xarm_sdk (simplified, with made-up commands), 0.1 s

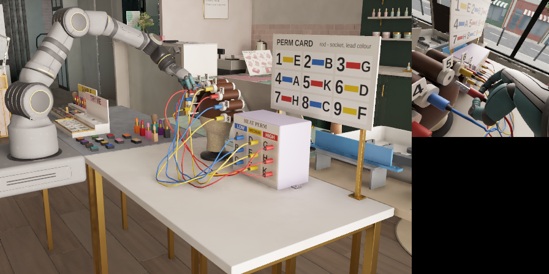R 604 13 258, 47 0 -89, 0 -100 0, 3, tips 16 27 90, 16 49 92, 6 37 53. Base. Camera -204 -1298 486, 53 81 -25, 83 -55 0
arm.set_servo_cartesian([603.6, 13.1, 258.2, 179.9, -27.7, 0.0])
arm.set_gripper_position(35)
arm.move_thumb(15.9, 27.1, 90.1)
arm.move_index(15.5, 49.0, 91.7)
arm.move_middle(5.7, 37.2, 53.3)
base.move(0.0, 0.0, 0.0)

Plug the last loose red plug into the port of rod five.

arm.set_servo_cartesian([614.2, 12.9, 257.4, 179.6, -28.2, 0.8])
arm.set_gripper_position(0)
arm.move_thumb(16.2, 31.6, 88.4)
arm.move_index(16.2, 44.8, 89.7)
arm.move_middle(5.7, 37.2, 53.2)
base.move(0.1, 0.0, 0.0)
